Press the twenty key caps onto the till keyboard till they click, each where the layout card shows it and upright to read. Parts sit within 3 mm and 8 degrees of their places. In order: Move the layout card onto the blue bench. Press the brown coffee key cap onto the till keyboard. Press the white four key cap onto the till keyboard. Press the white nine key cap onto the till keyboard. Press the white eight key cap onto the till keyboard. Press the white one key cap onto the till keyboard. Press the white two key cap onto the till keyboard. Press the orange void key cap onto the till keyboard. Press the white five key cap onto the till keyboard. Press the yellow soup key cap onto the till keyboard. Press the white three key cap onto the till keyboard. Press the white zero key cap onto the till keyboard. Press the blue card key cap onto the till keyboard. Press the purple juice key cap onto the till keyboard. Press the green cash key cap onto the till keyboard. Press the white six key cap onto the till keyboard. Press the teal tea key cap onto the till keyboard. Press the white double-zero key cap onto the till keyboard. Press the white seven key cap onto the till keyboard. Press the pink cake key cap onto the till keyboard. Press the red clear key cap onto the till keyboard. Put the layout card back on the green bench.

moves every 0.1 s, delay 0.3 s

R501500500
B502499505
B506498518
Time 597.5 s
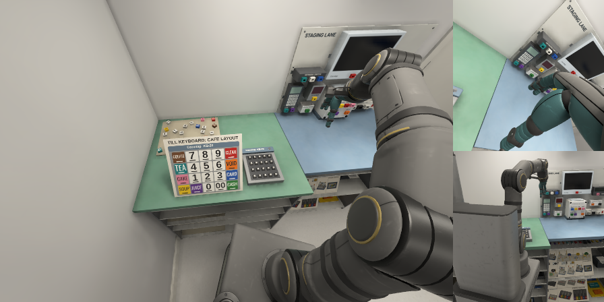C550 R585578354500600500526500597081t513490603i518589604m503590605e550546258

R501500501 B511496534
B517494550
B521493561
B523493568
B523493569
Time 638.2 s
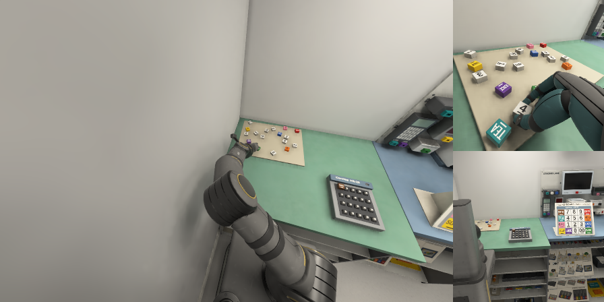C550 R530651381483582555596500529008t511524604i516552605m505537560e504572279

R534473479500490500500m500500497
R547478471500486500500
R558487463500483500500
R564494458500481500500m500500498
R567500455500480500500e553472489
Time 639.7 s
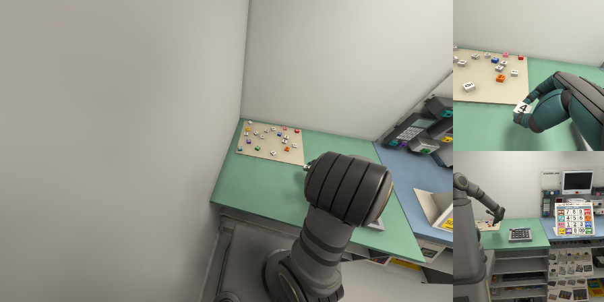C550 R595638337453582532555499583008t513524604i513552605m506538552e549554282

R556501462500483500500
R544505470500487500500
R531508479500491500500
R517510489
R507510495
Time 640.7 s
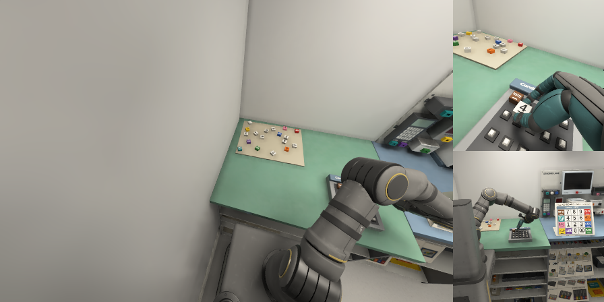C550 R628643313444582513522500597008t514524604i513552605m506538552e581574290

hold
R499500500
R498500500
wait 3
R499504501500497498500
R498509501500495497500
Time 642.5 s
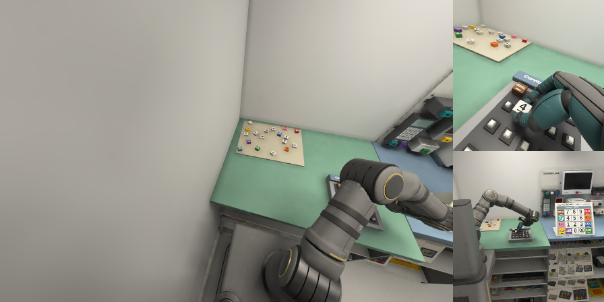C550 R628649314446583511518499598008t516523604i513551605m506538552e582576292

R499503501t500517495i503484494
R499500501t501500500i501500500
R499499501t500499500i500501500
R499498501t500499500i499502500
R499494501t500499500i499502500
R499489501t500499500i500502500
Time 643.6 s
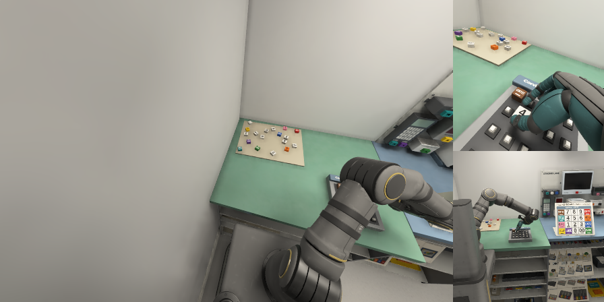C550 R627643314446583511518499598016t516518604i513556605m506538552e580573290

R465494536500521500500t498501500m500500505
R456498546500526501500m500500505
R451499551500529501500
R448500553500530501500
R447500553500531501500m500500501e445477470
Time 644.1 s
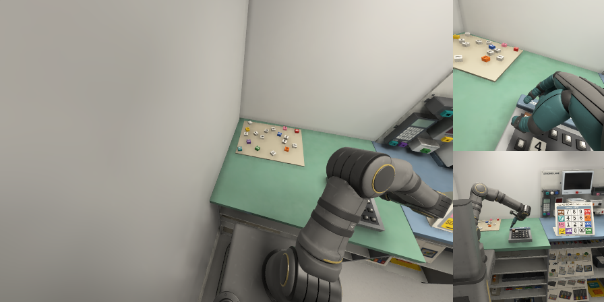C550 R616638327450583523541499591016t513519604i513559605m506537560e563563290

R447500553500531501500e452483471
R446500554500531500500e457491477
R446500555500531500500e459499487
R446500555500531500500
R446500556501531500500
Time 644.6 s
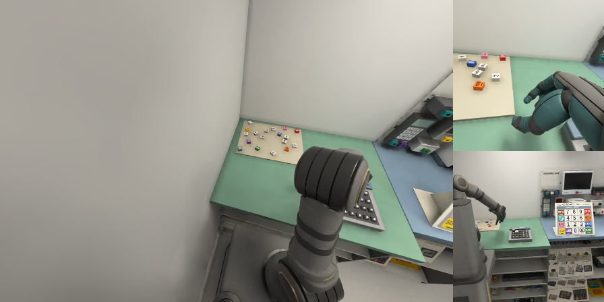C550 R593638351465583544579500562016t513519604i513559605m506537562e539553279

R446500557501531500500
R445505558501531499500
R446513557501531500500
R448520552501529500500
R454523546501526500500
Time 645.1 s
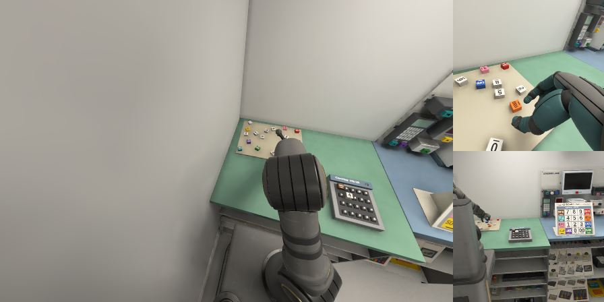C550 R568639379493582556599500514016t513519604i513559605m506537562e527558282

R464520536500520500500
R475514526500514500500
R487507515500508500500
hold
hold
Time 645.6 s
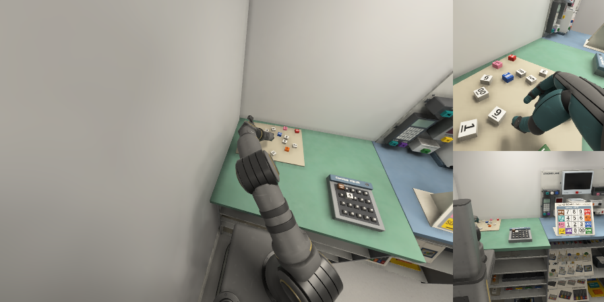C551 R552647396511582556598500481016t513519604i513559605m506537562e519581300

hold
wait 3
R502498499
hold
hold
hold
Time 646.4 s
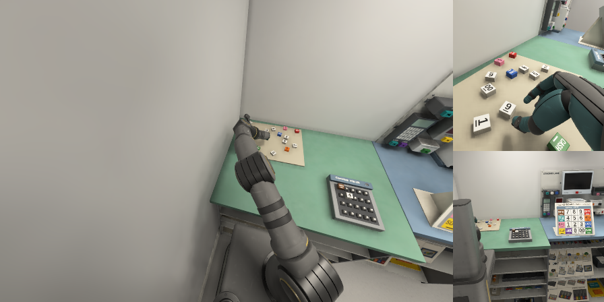C551 R550648398513582556598500478016t513519604i513559605m506537562e519584301

R504504513t500498500i500503500
R507508524501501501500
R508511523
R504510512
R502508503500500500500
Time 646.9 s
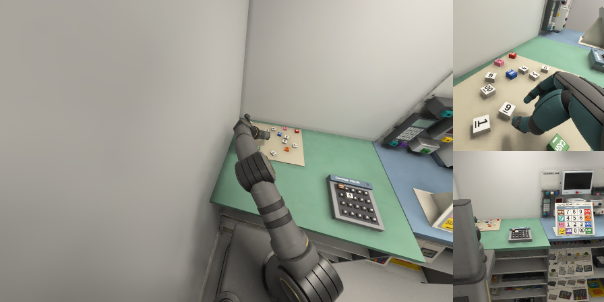C550 R551649401513582556597500478019t513518604i513561605m506537562e521588304

R500508500
R501506500
hold
hold
hold
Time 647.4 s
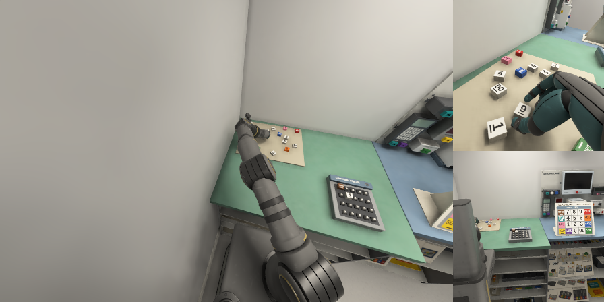C551 R552653404513582556597500477020t513517604i513562605m506537562e523593307

R501500499t500505500i500495500
Rt500511500i500490500
Rt500511500i500489500
Rt500503499i500497499
R501496500t501513496i502486495m500500498
R501491500t503525489i505475488m500500497
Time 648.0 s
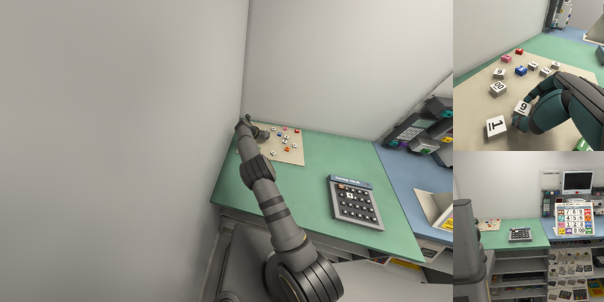C551 R552653404513582556597500477010t513523604i513556605m506537562e523593307

R501484500t503530486i505472486
R502479499m500500497
R507474494500497500500t503530486i505471486
R516471486500493500500i505471486m500500497
R528473475500487500500
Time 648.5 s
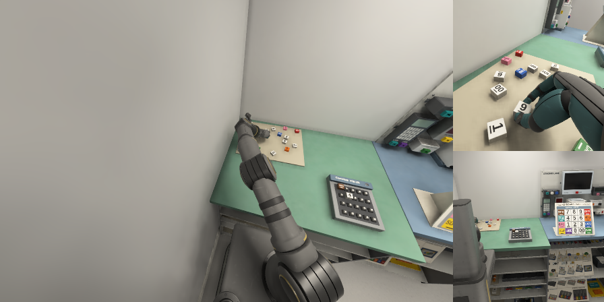C551 R552650404513582556597500477007t513526604i513554604m506537559e523591306

R539478465500483500500
R548487456500479500500m500500498
R553495450500476500500
R556500447499474500500
R557502447499474501500t506529486m500501498
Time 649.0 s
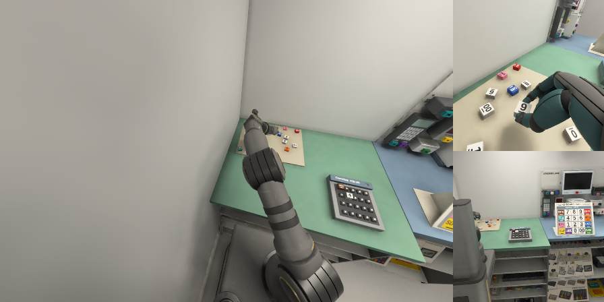C551 R562639395504582558600500494007t511526604i514554605m506537556e525569294

R557502447499474501500
R556502448500474501500e546479479
R556500449500474500500e546486483
R555500449500474500500e541494491
R555500449499474500500
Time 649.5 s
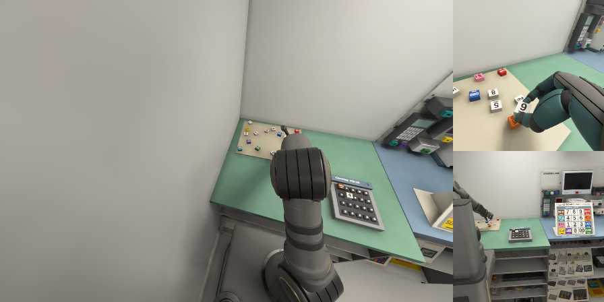C550 R587638372481582554594500533007t512526604i513554605m506538553e539555282

R555501449499474501500
R555501450499473501500
R556501450500473501500
R555501450500473500500
R554501450500474500500
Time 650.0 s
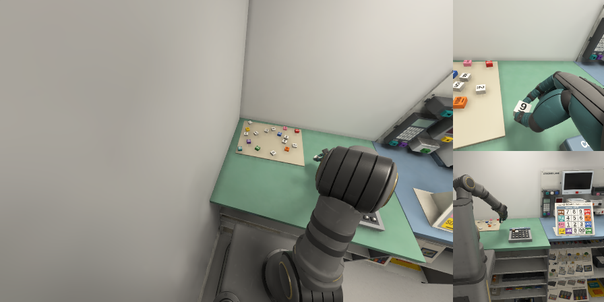C550 R611638349461582542574500568007t513526604i513554605m506538553e557556282

R550501454500476500500
R545502458500478501500
R535505467500483501500
R525508476500487501500
R514510488
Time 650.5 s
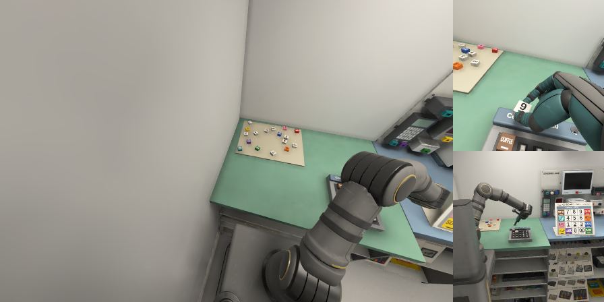C550 R634639327448582523541500591007t514526604i513554605m506538553e581570286

R506510495
R501507500
hold
hold
hold
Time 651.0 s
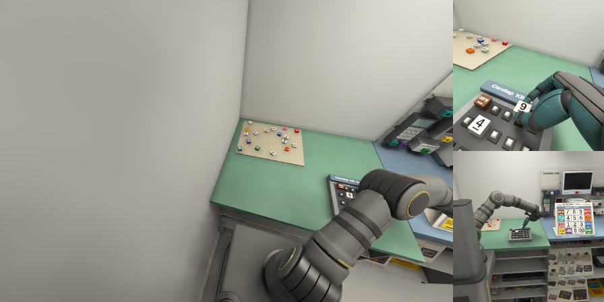C550 R642642318444582515527501596007t514526604i513554605m506538553e591578284

hold
hold
R499500500
hold
hold
R500500501
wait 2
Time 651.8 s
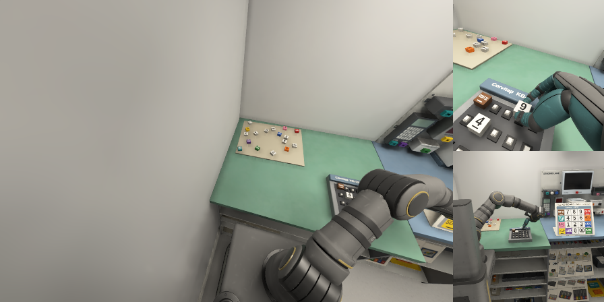C550 R642643318444582515528501596007t514526604i513554605m506538553e590578284

hold
R499504499502500498500
R499508499503501496500
R499510499
R500510500
R500510500
R500510500t502528487i505470485
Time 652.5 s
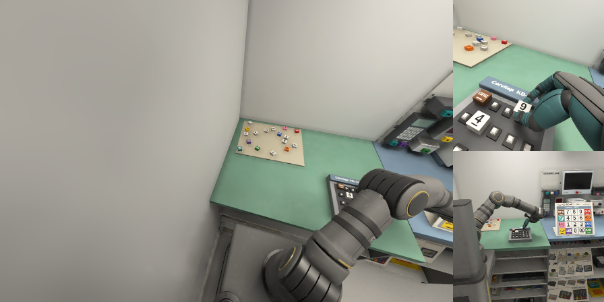C550 R642645318447583518528497596007t514526604i513554605m506538553e590578284

R500513500
R500511502
R499510502
R499509502
hold
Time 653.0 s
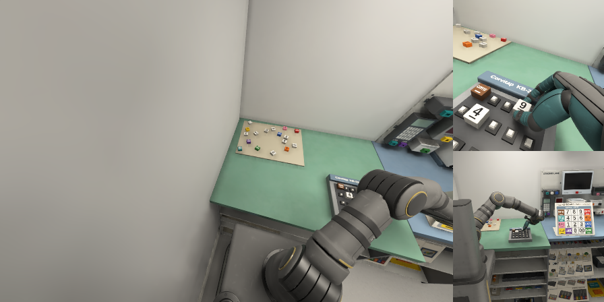C550 R643648318448583519528496596007t517526603i514554605m506538553e591579285

hold
R499504502t500515495i502484495
R499501502t499500500i500499500
R499500502t500499500i500501500
R498499502t500499500i500502500
R499495501t500499500i500502500
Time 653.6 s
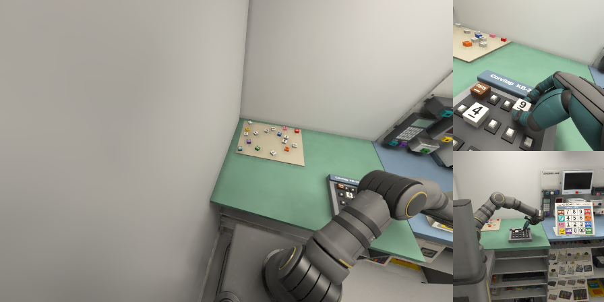C550 R643648318448583518528497596009t517525604i514554605m506538553e591579285

R499489501i500503500
R500483501t500499499i500501500
R499480502
R495479508500501500500t499498500m500499503
R490482516t497498501i499501500m500498506
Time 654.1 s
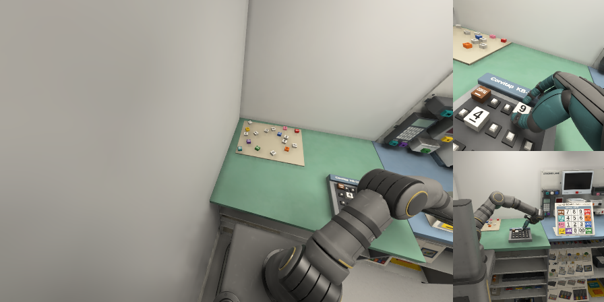C550 R642645318447583518528497596013t517522604i514557605m506538553e590578284

R482487530500502500500m500498506
R475494542500503501500i499502500m499500505
R468498553500504501500t498500500m499501504
R464500558500505501500
R462500561499505501500m500500502e468493517
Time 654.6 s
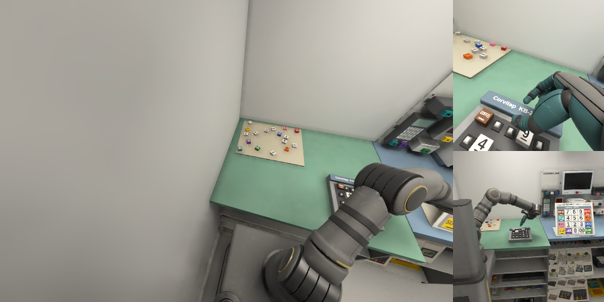C550 R637638328448583519531497595015t514520604i513558605m506536559e583572286

R462500562500505500500
R462500563500505500500
R462500562500505500500
R461499562500505501500
R461501562500505501500
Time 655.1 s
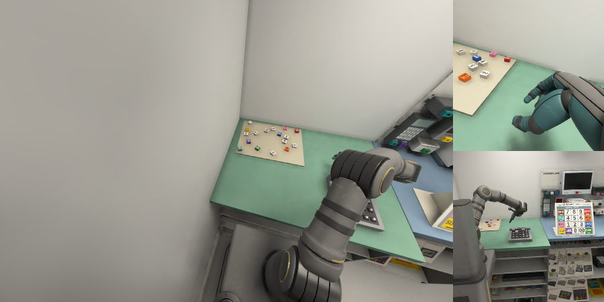C550 R619639357448583523538498592015t513520604i513559605m505536562e570570293

R462507562500505501500
R463514561500505501500
R465520558500505500500
R468521552500504500500
R475518541500503500500
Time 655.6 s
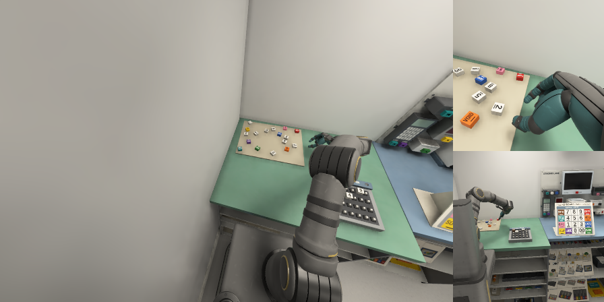C550 R603641383449582526544500590015t513520604i513559605m505536562e562574300

R482513529
R491507516501502500500
hold
hold
hold
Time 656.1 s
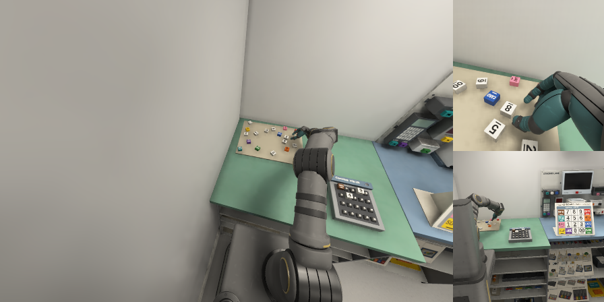C551 R592648400450582527548500588015t513520604i513559605m505536562e558584307

hold
hold
R501500499
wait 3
R491503505t500501500i500499500
R483506510t501507499i501493499m500500499
R483509509t500502500i500498500m500501500
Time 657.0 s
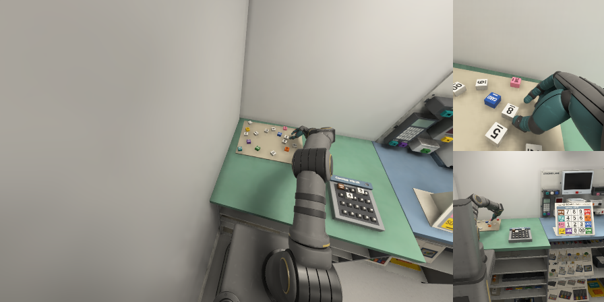C551 R592648400450582528549500587015t513520604i513559605m505536562e558584307

R492509505t500498500i500501500m500500501
R498509501i499503501m500500501
R500509500
hold
hold
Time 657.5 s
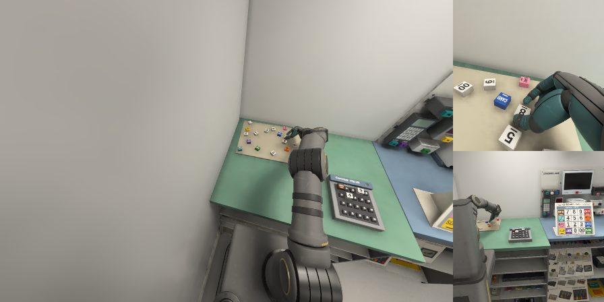C551 R588652403450582528549500587014t513521604i513558605m505537563e556585308

hold
R501501500t500502501i500496500
Rt500507501i500493500
hold
Ri501493500
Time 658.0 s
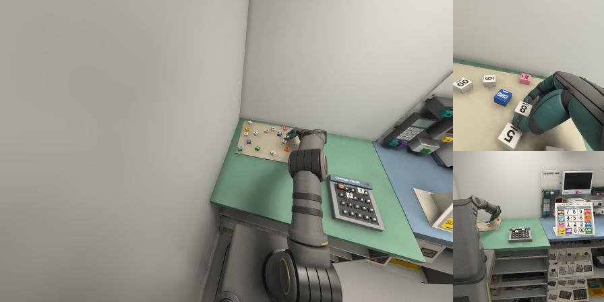C551 R588653403450582528549500587014t513520604i513558606m505537563e557586308

R500496499t501512496i502486495m500500499
R500491499t502523490i504475489m500500497
R500484500t503528487i505472486
R501478499500501500500t504531486i505472486m500500497
R503474493500506500500t504532485i504470484m500500497
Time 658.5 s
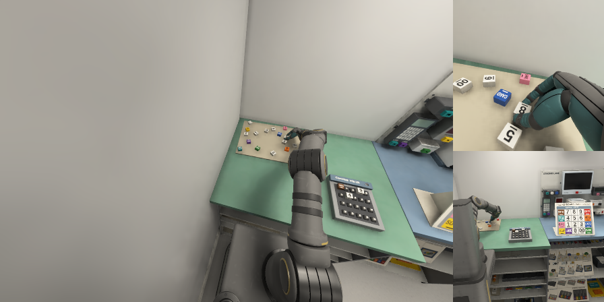C551 R588652403450582528549499587008t513524605i515552606m505537561e557586308

R507472485500513500500t505532485
R513473474500524500500m500500497
R517478465500533501500e469462476
R522487455499541501500m500500497
R523495452499544500500
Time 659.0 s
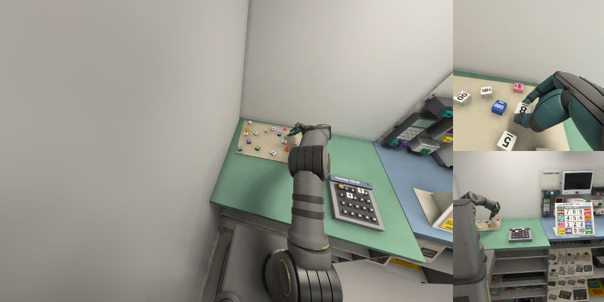C551 R590641399455582535561499579007t512524604i513552605m505537557e551576303

R518499462499535500500m500500498
R511500477500522499500
R507501487500513499500
R506502490500509499500t505531485i506471484m500501499e487502500
R507505491501508500500e494501501
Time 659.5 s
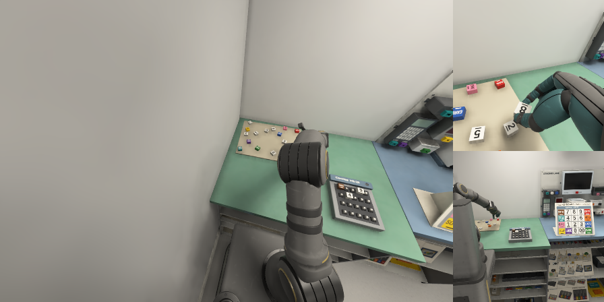C550 R599638383479582554593500536007t513524604i513552605m505537554e540564294

R508509493502508500500e522491493
R506503493500509500500e548478478
R503494491498509500500t502531485i506469483
R501490490497508500500
R501496490498507500500
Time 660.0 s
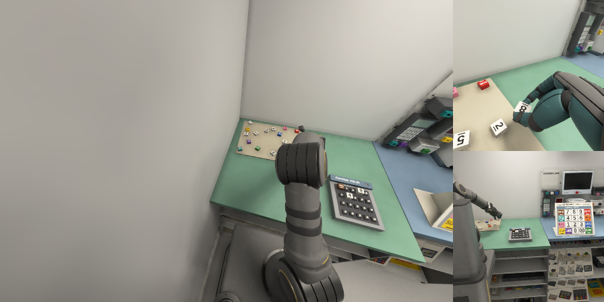C551 R602640379487581558597499523008t515525604i513553605m505538553e544561291

R504500491500508500500
R505500490500509500500
R510500480500520500500
R518500467500534501500
R523500456500545500500
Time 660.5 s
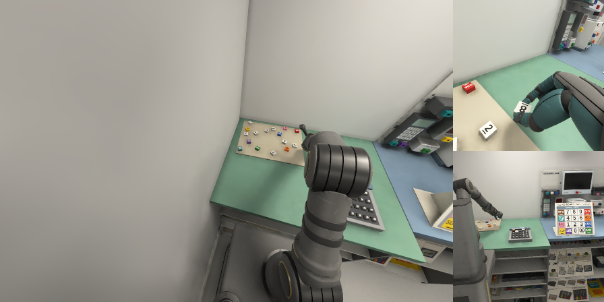C550 R603638374496582557600499508008t514525604i514553605m505538553e549557286

R524501452500550500500
R525501451500551500500
R525501452499551500500
R527500453499551500500
R527500454499551500500
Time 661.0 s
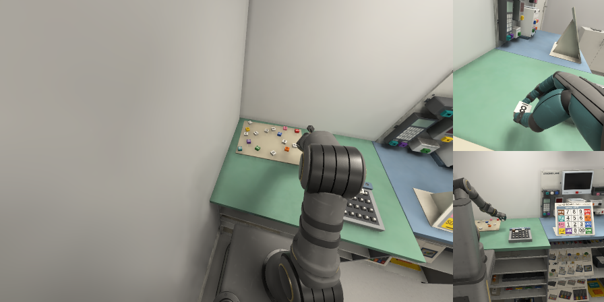C550 R613638357529581550586500449008t513525604i514553605m505538553e546558287

R528500454499551500500
R528500454499551500500e525523521
R527502457499548500500
R525504461500544500500
R521505469500535500500
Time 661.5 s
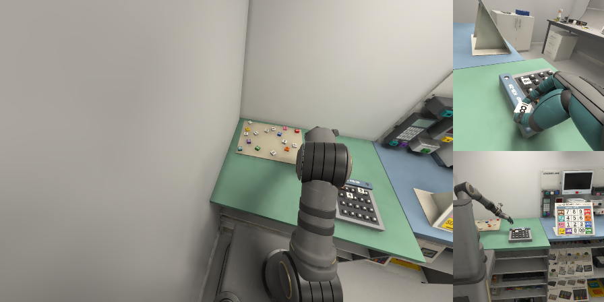C550 R626638335556582514526500403008t513525604i514553605m505538553e552565295

R516506477500526500500e519521511
R510508486499515500500e510517509
R505510493e503512507
R501508498500502500500e500506504
R500504500
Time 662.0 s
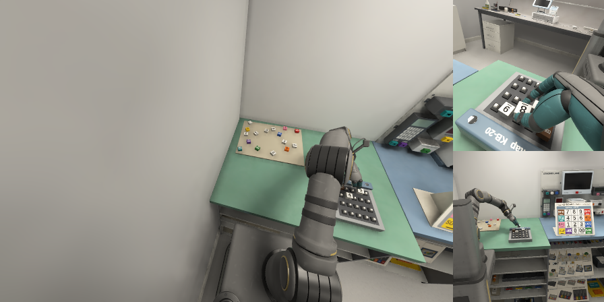C550 R634640320556582485475499403008t513525604i514553605m505538553e562576301

hold
hold
R502504500499503501500
R503509500499505503500
R502512500499505503500
R501511500t505531485i506469483
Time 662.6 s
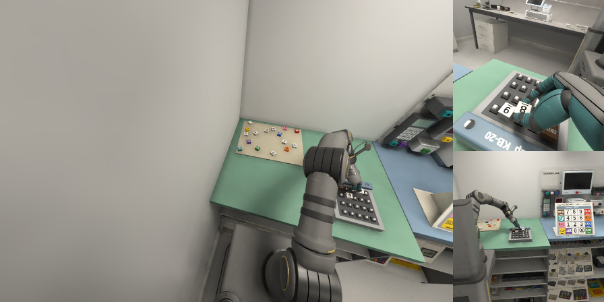C550 R635643320555582484473499404008t513525604i514553605m505538553e562578303

R500509500
R500509499
R500510499
R501511500e498508504
R501510500
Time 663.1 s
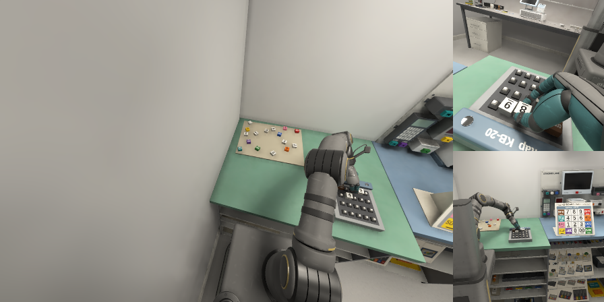C550 R635647320552583480468497405008t514525604i513553605m505538553e565582304

hold
hold
R502504500t500524490i505476489
R502500500t500509498i502491498
R502499500t500499500i500501500e496503503
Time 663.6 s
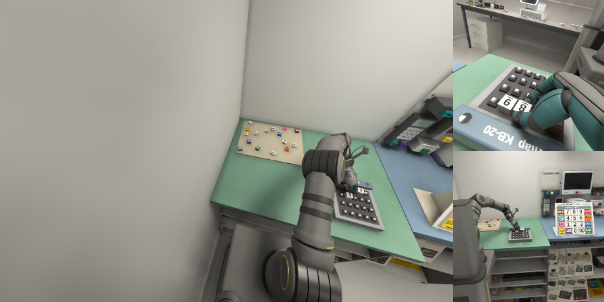C550 R635648320553583480468498405008t517525604i513552605m505538553e565583305

R501499500t500499500i500501500
R501496499t501499500i500501500
R501490499t501498500i500501500
R501483499t500496500i500504500m500500501
R500479501500499500500t498497500m500500503
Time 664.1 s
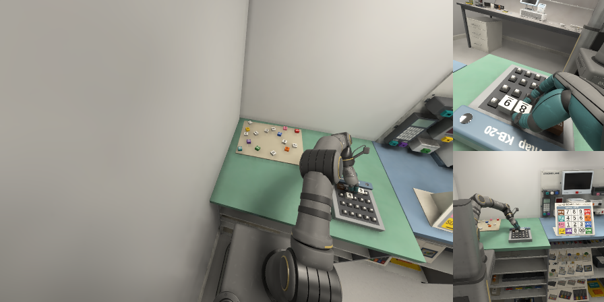C551 R635647320552583480468497405011t516522604i513555606m505538553e563583305

R495479505500494501500m500500505
R489481510500486502500t498500500m500500505
R480487517501475505500t498500500m500499503
R473494524501465507500m500500502
R467498531500457509500m500500502
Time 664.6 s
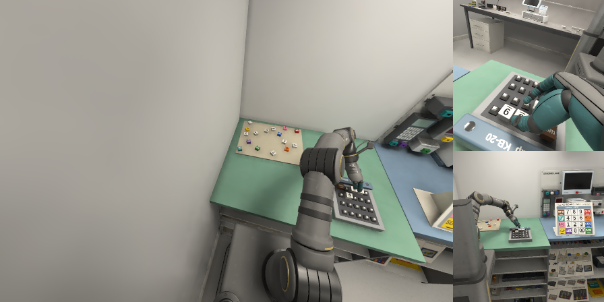C551 R633639322553584486478497402017t514519604i513559606m505537558e560578303

R463499535498451509500
R461499538497449510500m500500502
R461499539496448509500t500501500
R462499540494448509500
R462499540493448508500m500500501
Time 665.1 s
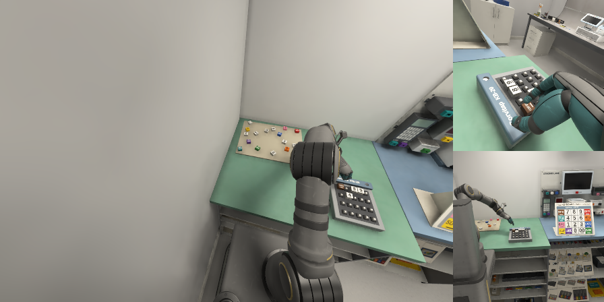C550 R619638336541590515539497408017t513519604i513559606m505537560e546564294

R462499541492448506500
R462499541491448505500
R462499542490448503500
R462499542490448502500
R461499543490448500500
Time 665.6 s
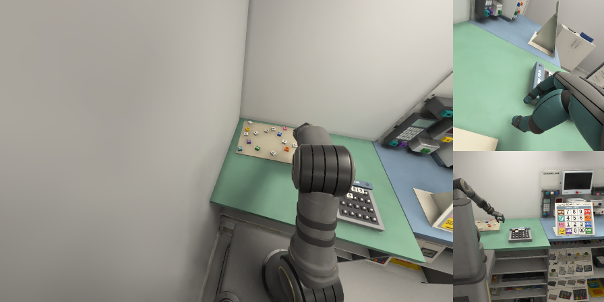C550 R601638355512596525594497466016t513520604i513559606m505537562e543557285

R461499543490448499500
R460499544491448497500
R460500544491448496500
R460500544492448494500
R460500543493448493500
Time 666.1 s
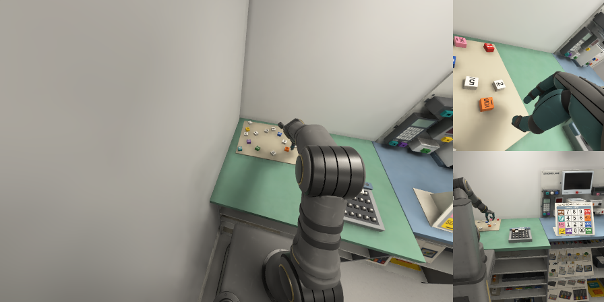C550 R582638373497599511589498545016t513520604i513559606m505537562e546557285

R459501543495448492500
R459504542496448492500
R459511542498448491500
R459517541499448491500
R461520538501452491500
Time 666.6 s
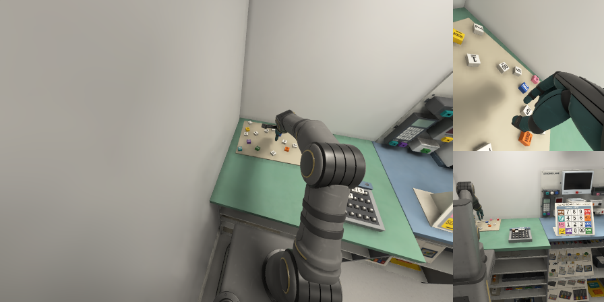C550 R563638392505600499528499596016t513520604i513559606m505537562e553564293

R466519534502457493500
R475515526503466495500
R483512519502475497500
R492507510501486499500
hold
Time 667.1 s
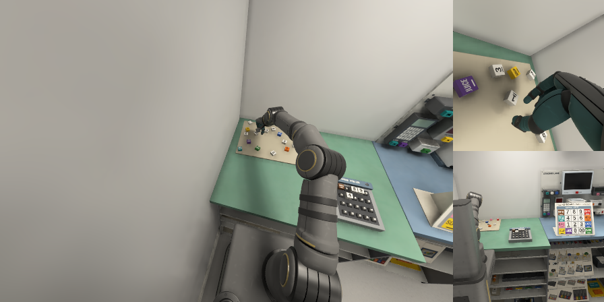C551 R546646409518598508458500591016t513520604i513559606m505537562e560583306

R500500501501499500500
R501500500
hold
hold
R502506499t500497500i500502500
